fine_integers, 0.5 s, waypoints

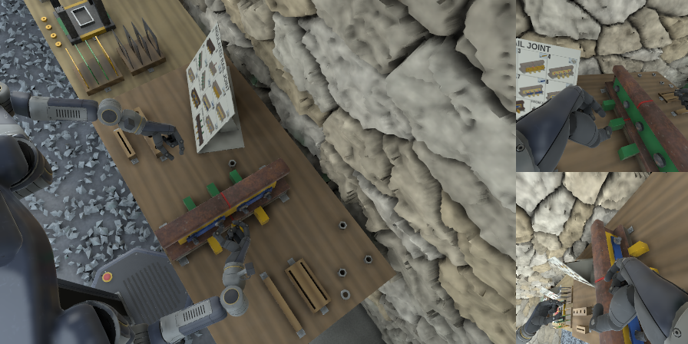R 456 -82 215, -4 100 -1, 86 3 -50, 28, tips 16 17 107, 16 77 108, 6 44 75, -10 40 66, -21 40 59. L 439 205 224, 0 -71 -71, -100 -1 0, 9, tips 15 -30 124, 15 -64 125, 6 -43 74, -10 -40 66, -21 -39 60. Base. Camera 321 -341 1286, 27 30 -91, 83 -55 7
45605,-8196,21542,-13999,-8400,-7855,2832,1585,1699,10654,1601,7673,10784,616,4389,7458,-984,4048,6611,-2103,3952,5907,43942,20506,22420,17657,-17572,7311,924,1517,-2964,12433,1530,-6431,12525,640,-4344,7446,-994,-4026,6644,-2133,-3915,5994,0,0,0

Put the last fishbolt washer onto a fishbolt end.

45581,-8466,21529,-13997,-8402,-7859,2912,1554,1694,10691,1599,7667,10788,615,4410,7529,-992,4028,6557,-2150,3951,5836,43914,20255,22452,17599,-17582,7271,909,1525,-2962,12428,1512,-6440,12522,621,-4309,7421,-1078,-4030,6592,-2092,-3845,5941,-445,-7765,15
